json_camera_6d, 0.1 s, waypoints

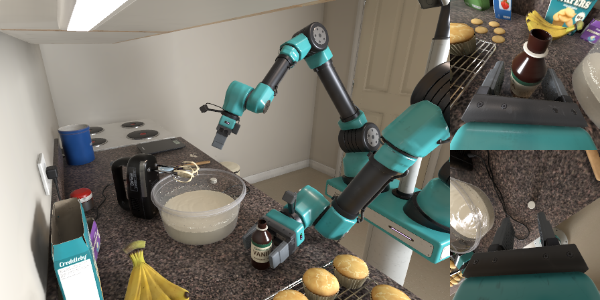R -24 -24 976, -39 90 19, 7 -18 98, 45. L 81 226 611, -74 43 -52, -65 -25 71, 70. Camera 467, -2 -94 -35
{"right": {"position": [-0.024, -0.024, 0.976], "rotation": [-0.918, -0.396, -0.011, 0.066, -0.179, 0.982], "gripper": 0.045}, "left": {"position": [0.081, 0.226, 0.611], "rotation": [-0.178, -0.866, -0.468, -0.653, -0.252, 0.715], "gripper": 0.070}}

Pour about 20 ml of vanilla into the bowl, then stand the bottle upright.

{"right": {"position": [-0.024, -0.023, 0.976], "rotation": [-0.922, -0.387, -0.009, 0.068, -0.185, 0.980], "gripper": 0.045}, "left": {"position": [0.085, 0.223, 0.613], "rotation": [-0.178, -0.865, -0.469, -0.652, -0.253, 0.715], "gripper": 0.070}}
